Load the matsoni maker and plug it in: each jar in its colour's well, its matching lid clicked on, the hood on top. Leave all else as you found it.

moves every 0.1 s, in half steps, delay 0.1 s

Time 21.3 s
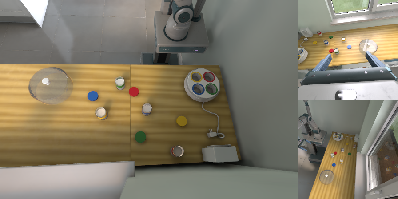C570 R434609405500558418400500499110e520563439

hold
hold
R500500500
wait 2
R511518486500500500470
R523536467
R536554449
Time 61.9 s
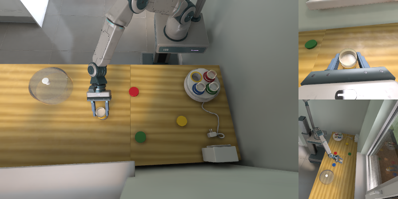C570 R454695295505557418400500494053e494601391

R500500500500500500490
R500500500
hold
hold
hold
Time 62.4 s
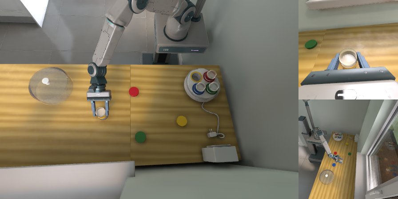C570 R454695295505557418400500494053e494601391

hold
R500472500
R503444502500498500500
R518416509500492500500
R539408517500486500500
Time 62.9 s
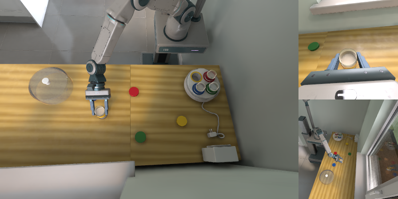C570 R454687295505557418400500493053e496598392

R558408524500478500500
R574416532500472500500
R585430538500470500500
R591440542500468500500
R599454545500468500500
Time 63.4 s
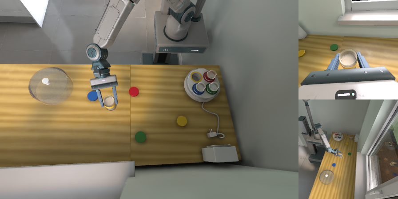C570 R473665303524557421405499470053e509580401

R603468547500468500500
R607484547500468500500
R609496549500468500500
R609502551500468500500
R609502551500468500500
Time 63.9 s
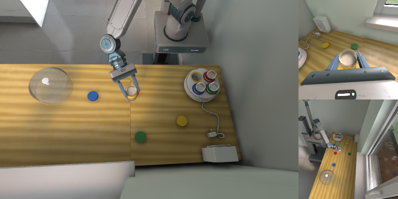C570 R500661315544557431416499446053e518571407

R609500551500468500500
R608500550500468500500
R608500550501468498500
R608502550503468499500
R607502552500470500500
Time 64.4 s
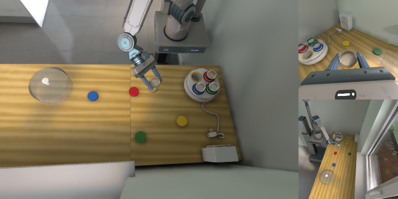C570 R525661327560557444432499427053e525567411

R607500552500470500500
R606500554500470500500
R605500551500470500500
R605500551500470500500e527488514
R604502553500470500500
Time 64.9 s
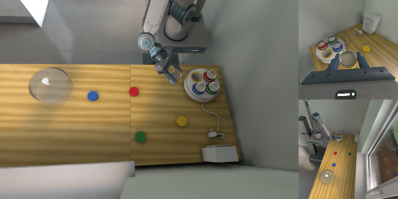C570 R553662339572557462454499411053e535562414

R601508553500468500500
R602518552501468498500
R597532548500468500500
R589546546500470500500
R581556541500472500500
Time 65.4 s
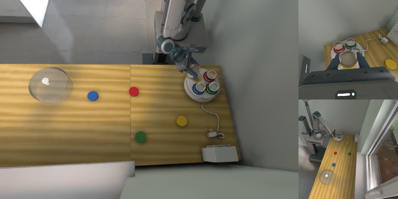C570 R581668354580558485483499402053e540562412

R568560535502476501500
R542552524500484500500
R519538512
R505520503500498500500
R500508500
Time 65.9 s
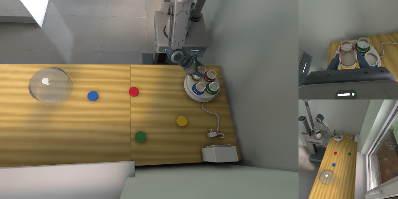C570 R591679359582558496495499400053e536567400

hold
hold
hold
hold
hold
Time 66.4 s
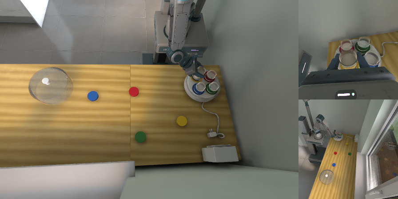C570 R591680359581558496495500400053e536567400

R500508500
R502516501
R499522502
R499522502
R500520500
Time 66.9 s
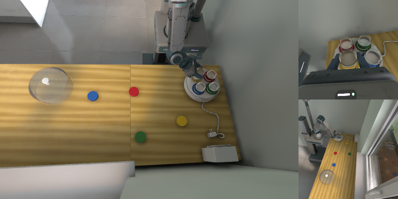C570 R591683359581558496495500400053e534569398

R500520500
R498520499
R498520499
R500520500
R500518500
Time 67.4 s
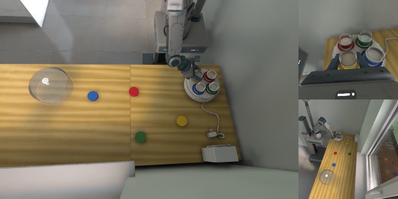C570 R591688359582558496495500400053e531573393

R500512500
R500512500
hold
hold
R501500498500500500500
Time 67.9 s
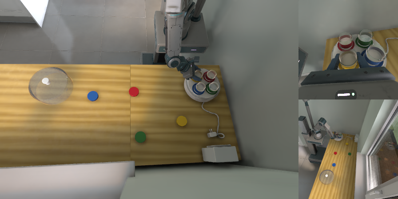C570 R591689359582557496495500400053e530574391

hold
hold
R499500502
R500500500
hold
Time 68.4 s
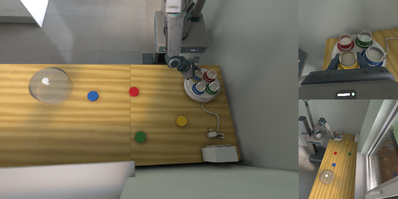C570 R591689359582557496495500400053e530574391

hold
hold
hold
R500500500500500500512
hold
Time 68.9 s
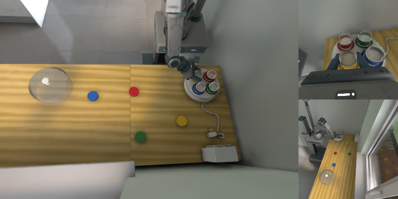C570 R591689358582557496495500400062e530574391

hold
hold
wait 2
R498478499499502502505
R493452496501504503500
R478428479501510503500
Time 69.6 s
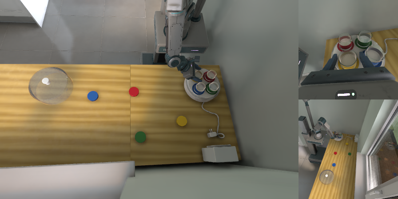C570 R591686358582557495494500400070e531573393

R460418459500518500500
R444416442498524499500
R438422433498528499500
R430440424500530500500
R422456417501530498500
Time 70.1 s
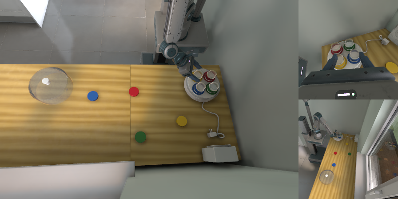C570 R579666345579558480476499403070e539563409

R417476413501528498500
R415488412498528499500
R415498412498528499500
R414500411500530500500
R414500411500530500500
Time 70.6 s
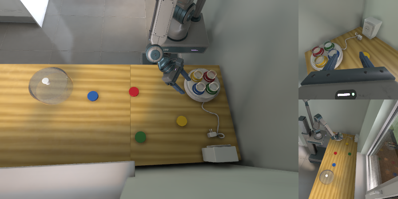C570 R557662324572557461452500412070e534565406

R415500412499528502500
R414510414497528501500
R416524415498530499500
R421542418500530500500e455544458
R425556423500530500500
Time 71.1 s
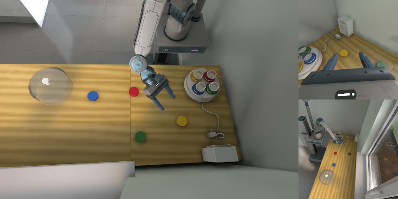C570 R535665302560557444432500427070e525572397

R428566427500530500500
R428570430497530501500
R431572429497528501500
R430572431500528500500
R433570433500528500500
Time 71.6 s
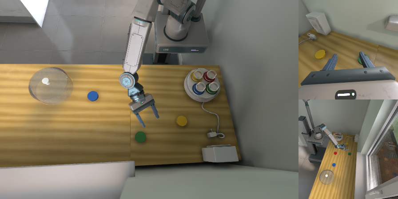C570 R514684282543557430414500448070e512591383

R439562439499526502500
R451548453499520502500
R468532468500514500500
R486516484
hold
